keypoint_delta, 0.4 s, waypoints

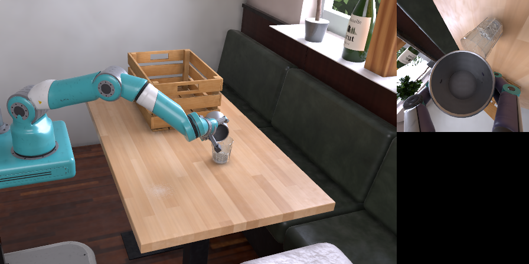R 102 683 1311, 38 42 82, -74 67 -1, 68, tips 0 -43 122, 10 39 123, -10 40 123. Camera 1600, 3 47 88, 100 -6 0

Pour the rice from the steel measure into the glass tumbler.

R450467432480565483525551426t500529495i500475496m500475496
